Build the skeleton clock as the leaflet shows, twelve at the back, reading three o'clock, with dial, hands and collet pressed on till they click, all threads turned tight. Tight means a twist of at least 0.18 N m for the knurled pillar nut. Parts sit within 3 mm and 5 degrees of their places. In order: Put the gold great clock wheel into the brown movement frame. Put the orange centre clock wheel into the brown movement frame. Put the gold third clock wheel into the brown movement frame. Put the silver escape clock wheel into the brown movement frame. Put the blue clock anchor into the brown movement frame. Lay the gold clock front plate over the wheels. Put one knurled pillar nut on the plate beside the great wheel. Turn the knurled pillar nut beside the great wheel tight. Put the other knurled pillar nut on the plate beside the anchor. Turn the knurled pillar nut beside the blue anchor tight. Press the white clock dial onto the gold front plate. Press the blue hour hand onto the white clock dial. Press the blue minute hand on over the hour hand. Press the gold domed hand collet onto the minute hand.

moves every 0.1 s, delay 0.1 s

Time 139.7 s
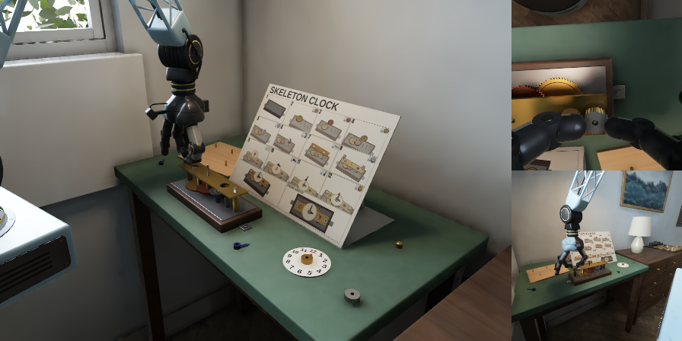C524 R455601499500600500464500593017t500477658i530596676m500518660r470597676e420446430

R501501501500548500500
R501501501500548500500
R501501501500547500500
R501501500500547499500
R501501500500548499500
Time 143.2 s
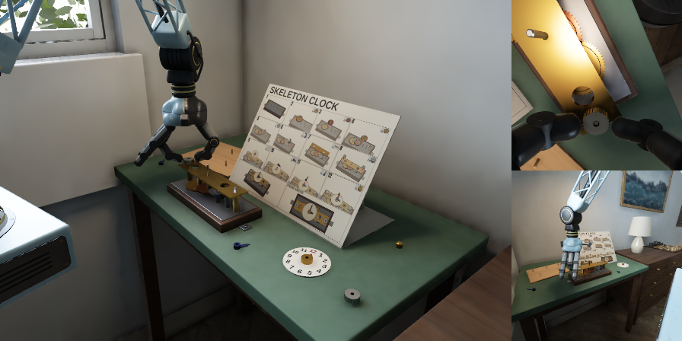C524 R455602499500600500404500472030t500472658i530625657m500525660r470624658e436448422

R501500500500450501500
R500500500500450500500
R500500500500455500500
R500500500500474500500
R500500500500492501500
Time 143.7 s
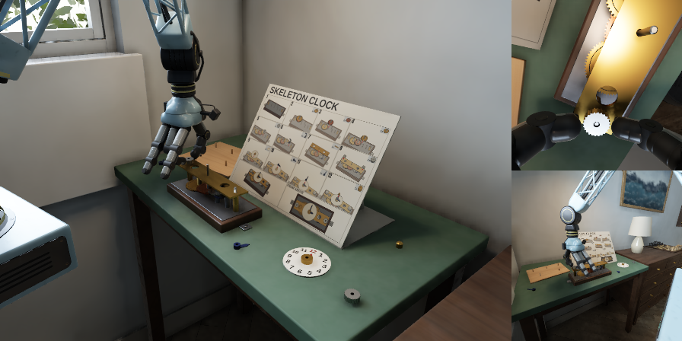C524 R455602499500600500461500408030t500472658i530625657m500525660r470624658e446451417

hold
hold
Rt500502500m500498500
R500500500t500505500m500495500
Rm500495500
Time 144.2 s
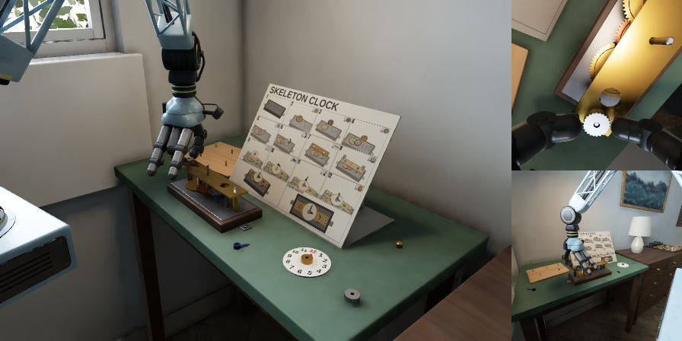C524 R455602499499600500463499407026t500474658i530625657m500523660r470624658e446451417

Rt500504500m500495500
Rt500503500m500500499
Rt500502498i500498502m500493496r500499500
Rt500508495i500494505m500483491r500497503
Rt500514491i500493506m500474485r500494505
R500500500500504499500i500492506r500493506
